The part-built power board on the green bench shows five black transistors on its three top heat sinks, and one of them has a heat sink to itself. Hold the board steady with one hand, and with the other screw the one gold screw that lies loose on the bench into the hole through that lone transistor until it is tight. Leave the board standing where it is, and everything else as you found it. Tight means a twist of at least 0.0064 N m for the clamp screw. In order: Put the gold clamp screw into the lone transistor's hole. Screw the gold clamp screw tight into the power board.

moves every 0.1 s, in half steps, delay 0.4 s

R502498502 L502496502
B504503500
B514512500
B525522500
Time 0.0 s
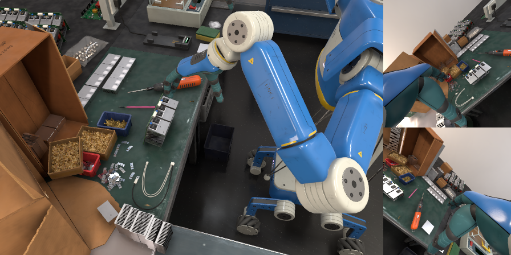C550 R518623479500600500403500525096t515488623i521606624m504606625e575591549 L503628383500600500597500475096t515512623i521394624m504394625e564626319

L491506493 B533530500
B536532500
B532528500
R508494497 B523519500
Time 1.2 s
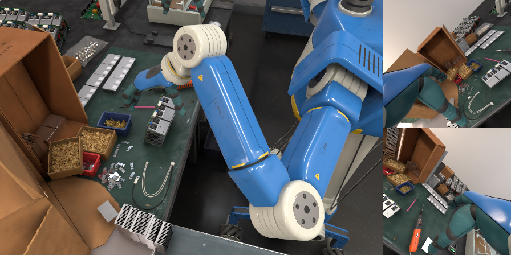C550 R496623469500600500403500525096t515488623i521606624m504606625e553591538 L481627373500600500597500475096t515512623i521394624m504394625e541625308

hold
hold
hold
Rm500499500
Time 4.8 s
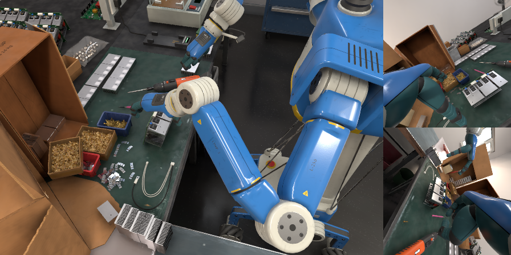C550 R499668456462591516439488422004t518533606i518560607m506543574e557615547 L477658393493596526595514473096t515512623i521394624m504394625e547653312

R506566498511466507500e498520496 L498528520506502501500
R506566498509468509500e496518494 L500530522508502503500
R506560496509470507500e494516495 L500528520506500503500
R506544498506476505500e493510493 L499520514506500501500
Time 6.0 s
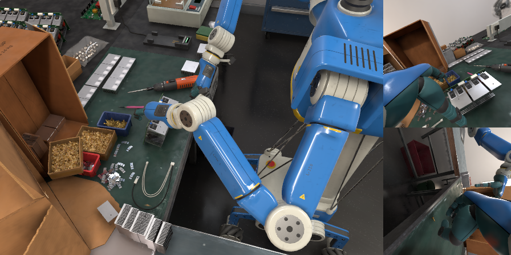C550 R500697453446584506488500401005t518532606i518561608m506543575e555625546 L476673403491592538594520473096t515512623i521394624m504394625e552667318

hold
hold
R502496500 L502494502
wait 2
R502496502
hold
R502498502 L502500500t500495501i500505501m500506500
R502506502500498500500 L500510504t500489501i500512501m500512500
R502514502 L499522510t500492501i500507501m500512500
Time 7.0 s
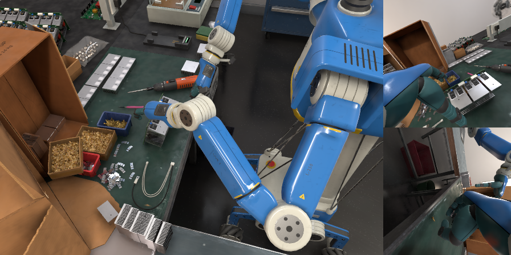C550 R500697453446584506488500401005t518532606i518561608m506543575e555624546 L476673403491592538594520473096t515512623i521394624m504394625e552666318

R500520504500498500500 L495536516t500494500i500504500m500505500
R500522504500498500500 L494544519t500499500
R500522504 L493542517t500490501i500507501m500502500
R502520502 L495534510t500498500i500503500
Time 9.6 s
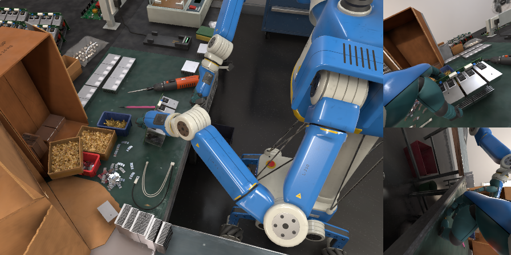C550 R500706454446584506490500401005t518532606i518561608m506543575e556631545 L473687407491592538594521473075t515498624i521408625m504408625e554673323

R502502500
hold
hold
Ri500501500
hold
hold
Ri499501501
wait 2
R502500500t500505500i500496500
R504500498
Ri500495500
Ri500495500
R502498502
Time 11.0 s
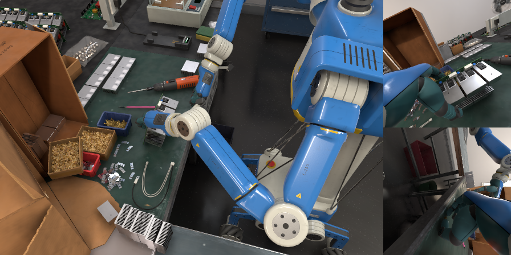C550 R500706454446584505490500401004t517533606i518561608m506543575e556631545 L473687407491592538594521473075t515498624i521408625m504408625e554673323

Rt500496500i500495500
Ri500495500
Rt500500499i500499499m500500499
Rt501505498i501498498m500500497
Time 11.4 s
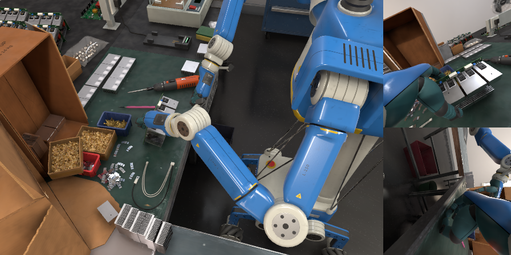C550 R500706453446584506490500401000t517537606i519556608m506543575e556631545 L473687407491592538594521473075t515498624i521408625m504408625e554673323

Rm500500497
Rt500503499m500500497
Rt500502500i500499500m500500497
R502500500m500500497
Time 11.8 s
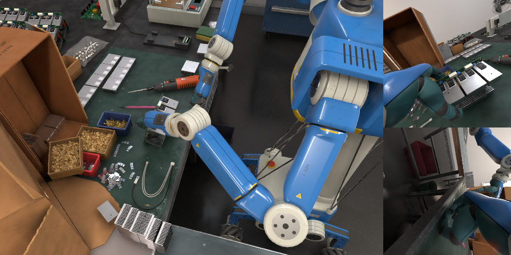C550 R500706454446584506490500401000t518535606i519553607m506543574e556631545 L473687407491592538594521473075t515498624i521408625m504408625e554673323

Rm500500497
Rt501503499i500498500m500500497
hold
Rt501504498i500497499m500501498
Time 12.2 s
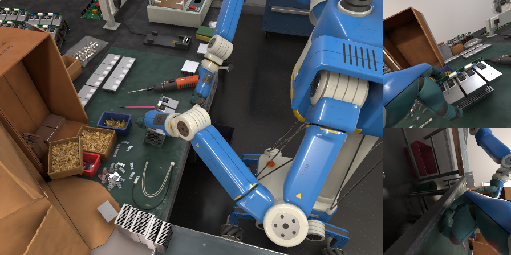C550 R500706454446584506490500401000t517537606i520553607m506543570e556631545 L473687407491592538594521473075t515498624i521408625m504408625e554673323

Rm500501498
Rm500501498
R502498502 Lt500493500i500506500m500505500
R502496502
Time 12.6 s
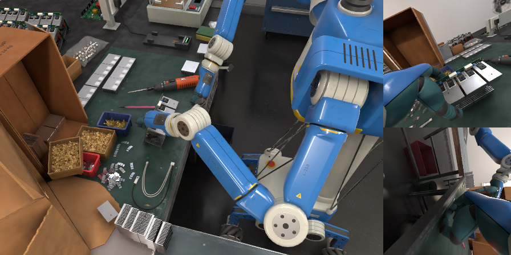C550 R500706454446584506490500401000t517537606i519552607m506543566e556631545 L473687407491592538594521473075t515498624i521408625m504408625e554673323

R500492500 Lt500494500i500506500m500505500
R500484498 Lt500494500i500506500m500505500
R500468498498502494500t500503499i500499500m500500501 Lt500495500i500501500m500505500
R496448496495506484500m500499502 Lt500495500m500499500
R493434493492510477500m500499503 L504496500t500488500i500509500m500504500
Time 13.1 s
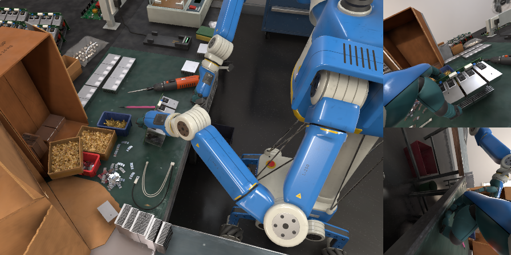C550 R500706454446584506490500401000t517537606i519552607m506545564e556631545 L473687407491592538594521473066t515493624i521413625m504412625e554673323

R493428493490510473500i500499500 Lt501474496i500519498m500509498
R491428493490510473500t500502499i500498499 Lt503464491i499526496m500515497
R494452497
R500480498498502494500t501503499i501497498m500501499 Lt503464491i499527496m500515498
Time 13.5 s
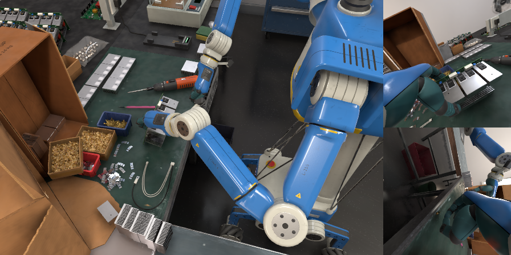C550 R499700453451587505488499401000t518539606i519552607m506544565e554624544 L473687407491592538594521473060t515490624i521414625m504414626e554673323

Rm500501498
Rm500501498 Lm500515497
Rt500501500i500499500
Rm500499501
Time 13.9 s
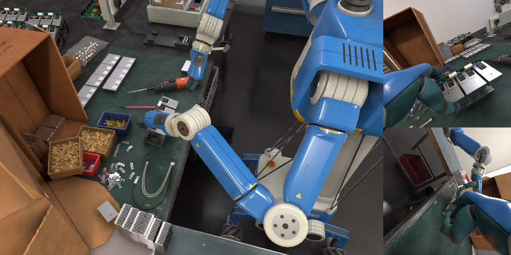C550 R498687452466594502481495402000t517539605i519551607m506544567e551606541 L473687407491592538594521473057t515487624i521416625m504415625e554673323

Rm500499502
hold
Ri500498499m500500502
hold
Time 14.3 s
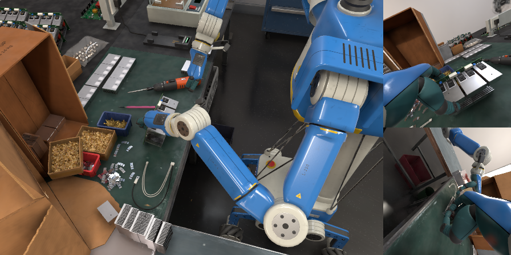C550 R498687452467594502480495402000t518540606i520551607m506545565e551606541 L473687407490592538594521473056t515487625i521416625m504415625e554673323

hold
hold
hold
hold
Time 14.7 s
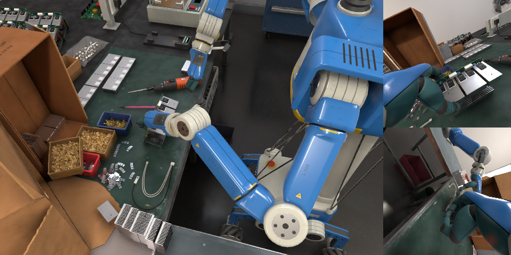C550 R498687452467594502480495402000t518539606i519551608m506544567e551606541 L473687407490592538594521473056t515487625i521416625m504415625e554673323

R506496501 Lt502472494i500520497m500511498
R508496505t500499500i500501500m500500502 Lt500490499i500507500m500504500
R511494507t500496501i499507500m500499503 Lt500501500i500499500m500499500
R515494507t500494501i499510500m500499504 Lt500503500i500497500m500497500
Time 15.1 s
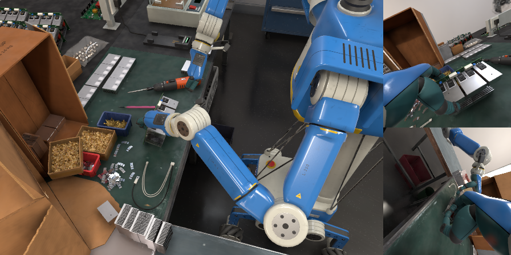C550 R498687452467594502480495402000t518539606i519551607m506544568e551606541 L473687407490592538594521473056t515487625i521416625m504415625e554673323

R515494509t500494500m500499503 Lt500504500i500495500m500495500
R515496509m500500502 Lt500518499i500488500m500484499
R515496509m500501502 L502496502t500515500i500487500m500488500
R515496509 L502494502t500509500i500495500m500496500
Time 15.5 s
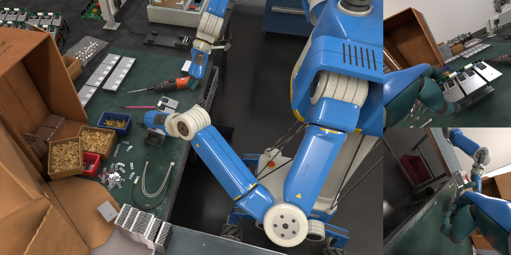C550 R499687452467594502480495402000t517538606i519553607m507543570e552606542 L473687407490592538594521473059t515489624i521415626m504414626e554673323

R513496509 L504484500t500501500
R515496509 L508472497t500498500
R515496509 L512462499
R515494507 L516456499
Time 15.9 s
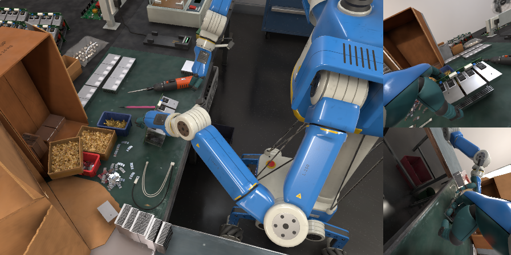C550 R502686454466594502480495402005t517532606i518561608m507543573e554606544 L473687407491592538594521473087t515503624i521402626m504401625e554673323

R515494507 L522452496
R515496509 L528450496
R515496509 L536450495
R513496509 L542452495
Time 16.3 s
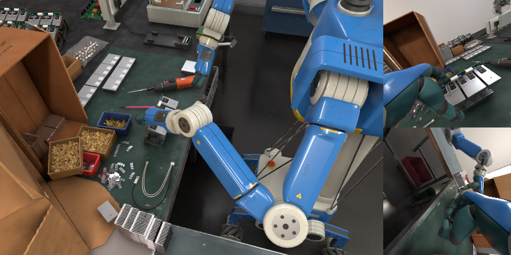C550 R504686456466594502481495402005t517532606i518561608m507543574e556605546 L474682407491592538594521473085t515503625i521403626m504403626e553672322

R511494507 L538460495
R508496503 L528470498
R506498501 L516484499
L506494500
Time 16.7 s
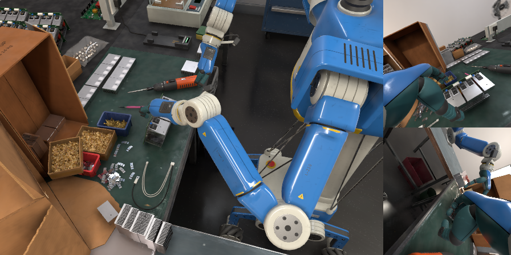C550 R507685457466594502480495402005t517532606i518561608m507543574e559605548 L480672406490592538594521473085t515503624i521403626m504403626e552668319

hold
hold
B499500500
B491500500
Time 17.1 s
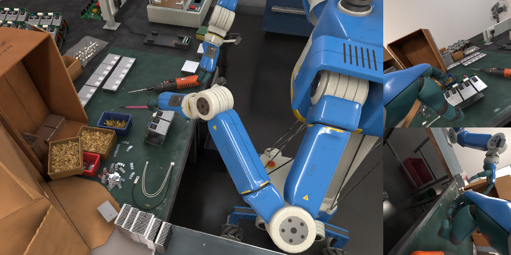C550 R509685458466594502480495402005t517532606i518561608m507543574e560605549 L485666405490592538594521473085t515503624i521403626m504403626e553666317

B478500500
B463500500
B451500500
R510492499 B445500499
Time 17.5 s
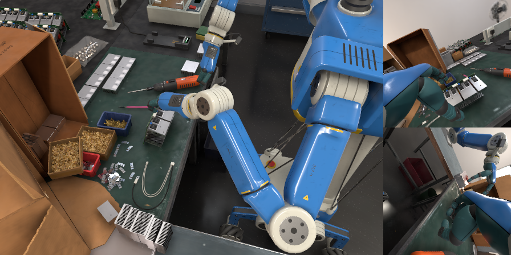C550 R509685458467594502480495402005t517532606i518561608m507543574e560605549 L486666405491592538594521473085t515503624i521403626m504403626e553666317

B446500499
B451500500
B461500500
B475500500
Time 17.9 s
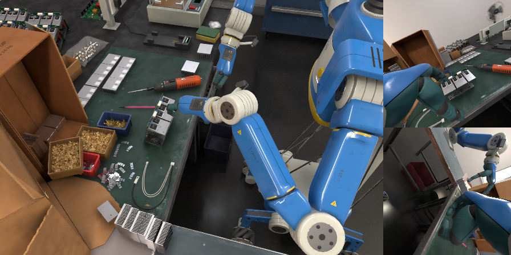C550 R529685453466594502480495402005t517532606i518561608m507543574e580605544 L506666399490592538594521473085t515503624i521403626m504403626e573666312

hold
hold
hold
hold
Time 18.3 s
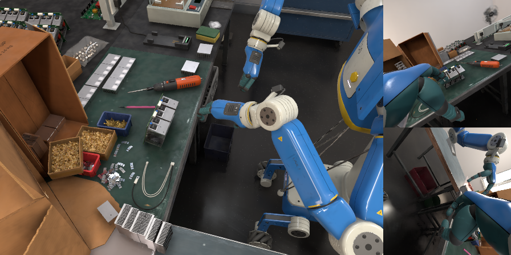C550 R546685449466594502480495402005t517532606i518561608m507543574e597605539 L523666395490592538594521473085t515503624i521403626m504403626e589666307

hold
hold
hold
hold
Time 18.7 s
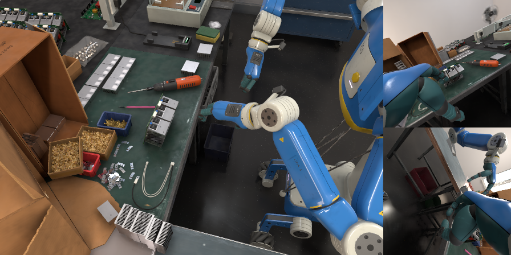C550 R545685449467594502480495402005t517532606i518561608m507543574e597605539 L521667395491592538594521473085t515503624i521403626m504403626e590666307

B500498502
B499488509
B498473521
B497459533
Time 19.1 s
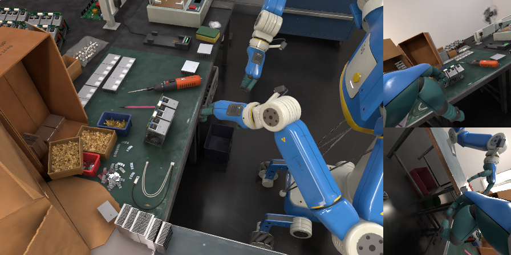C550 R545685449467594502480495402005t517532606i518561608m507543574e597605539 L522666395491592538594521473085t515503624i521403626m504403626e590666307

B497450540
B498448541
B498454538
B498466529
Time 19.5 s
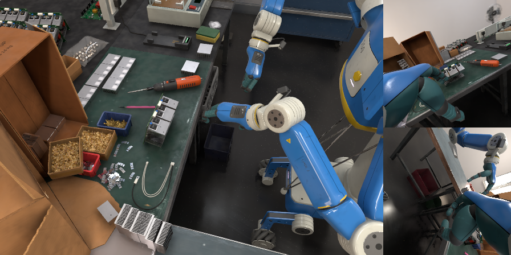C550 R546685450467594501485496401005t517532606i518561608m507543574e595605543 L525667395489592538595521477085t515503624i521403626m504403626e594666311

B499482515
hold
hold
hold
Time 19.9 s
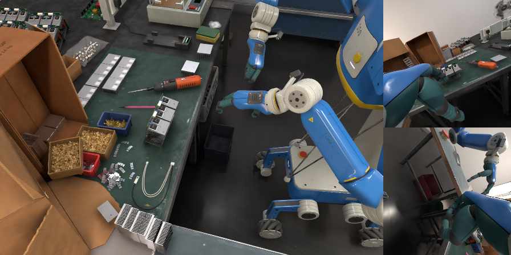C550 R549685461467594496496494400005t517532606i518561608m507543574e587605556 L535666404484592535597521488085t515503624i521403626m504403626e613666325

hold
hold
hold
hold
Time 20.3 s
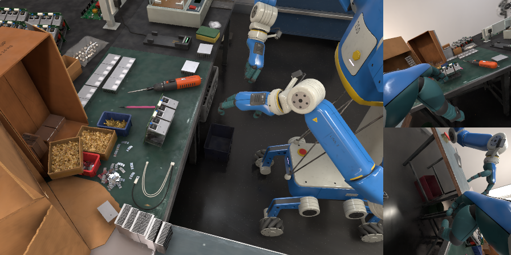C550 R549685459467594496498495400005t517532606i518561608m507543574e584605557 L535667402484592536597521490085t515503624i521403626m504403626e618666328

hold
hold
Le499508506
Le496534526
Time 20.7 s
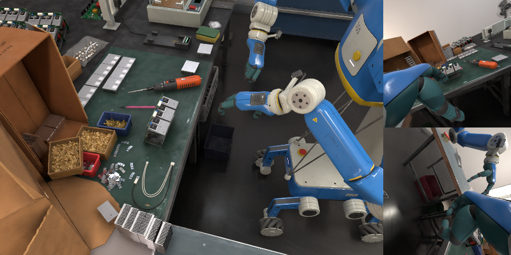C550 R549685460467594496498495400005t517532606i518561608m507543574e584605558 L535666403484592536597521490085t515503624i521403626m504403626e617666328

Le494558547
Le493566561
Le491562567
Le490558569
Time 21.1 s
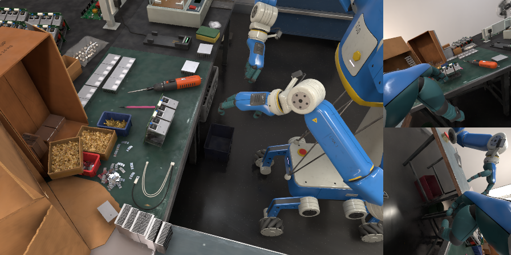C550 R549685460467594496498495400005t517532606i518561608m507543574e584605558 L535666403484592536597521490085t515503624i521403626m504403626e617666329

Le488554573
Le488548577
Le486540579
Le486536579
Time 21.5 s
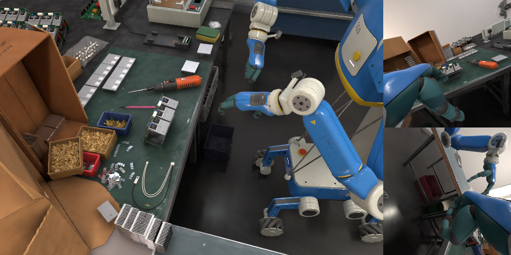C550 R549685460467594496498495400005t517532606i518561608m507543574e584605558 L535666403484592536597521490085t515503624i521403626m504403626e617679340

Le487524561
hold
hold
R502502500 L504502502
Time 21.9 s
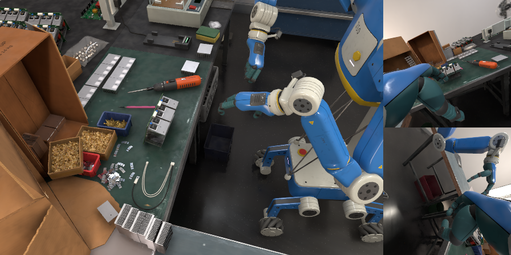C550 R549685460467594496498495400005t517532606i518561608m507543574e584605558 L535666403484592536597521490085t515503624i521403626m504403626e615690357

R496522502500506496500 L507520509496500498500
R488546505499512490500 L512544519490498495500
R483570509499516486500 L516568529485496493500
R479586510499520484500 L519584535483496491500
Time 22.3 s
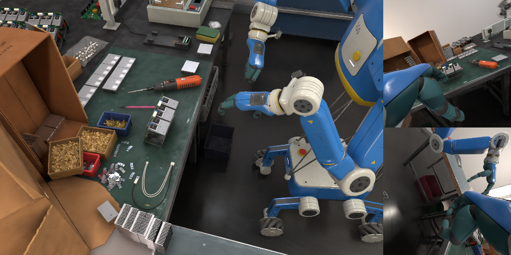C550 R549685460467594496498495400005t517532606i518561608m507543574e584605558 L535666403484592536597521490085t515503624i521403626m504403626e613693365

R479592512499522484500 L521590536481498492500
R477592512499524484500 L521592536481498492500
R477594512499524482500 L521592536481498490500
R477594510499522482500 L521592536481496490500
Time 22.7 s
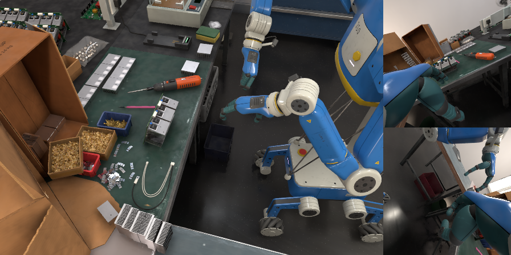C550 R546697462474597498488495401005t517532606i518561608m507543574e582612557 L538678407487595528598516490085t515503624i521403626m504403626e619695365

R477594512499522482500 L521592536481496492500
R477592512499522484500e487548467 L521588536481498492500
R481574510499518488500 L519572531485498493500
R487550507499512492500 L512550521490498495500
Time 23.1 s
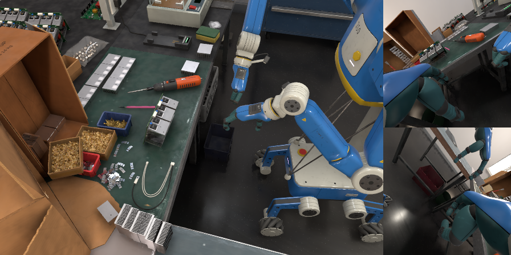C550 R542718464487599500471496404005t517532606i518561608m507543574e580627554 L543698415494599514599508490085t515503624i521403626m504403626e628697368

R494526502500508496500 L509526511
L504506504
R502496500
hold
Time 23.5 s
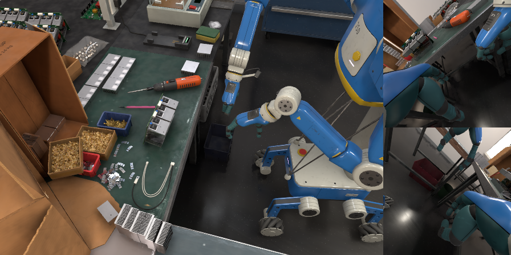C550 R537737466500600500456500410005t517532606i518561608m507543574e577638546 L547717421500600501600500492085t515503624i521403626m504403626e634699373

hold
hold
R502498500 L502498500
R502504500 L502504500
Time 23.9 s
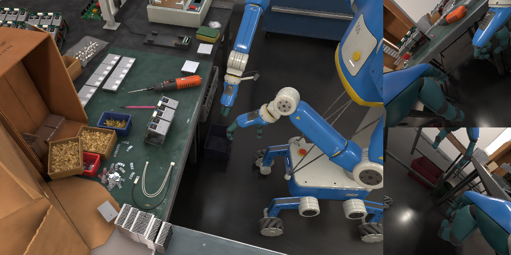C550 R537738467500600500455500411005t517532606i518561608m507543574e577639546 L547718422500600500600500492085t515503624i521403626m504403626e634699373

R502510500e498510496 L502510500e502514504
R502516500e498518498 L502518500e500524504
R500522500e498526498 L500524500e498530502
R500528498e498530498 L500528500e498534500
R502536498e498538498 L502534500e498540500
R502540500e500542498 L502540498e500542500
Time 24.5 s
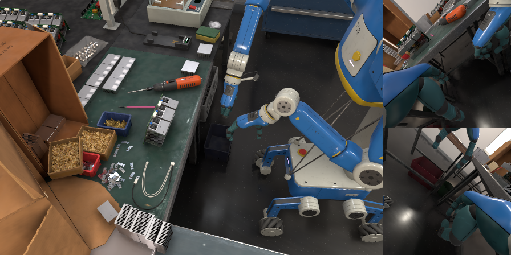C550 R537740467500600500455500411005t517532606i518561608m507543574e577641546 L547720422500600500600500492085t515503624i521403626m504403626e635702374

R502546500e500546496 L502548498e502542500
R502548500e500548494 L500550500e504542500
R502546500e500546496 L502546500e502542500
R500540500e500542498 L502538500e498542500
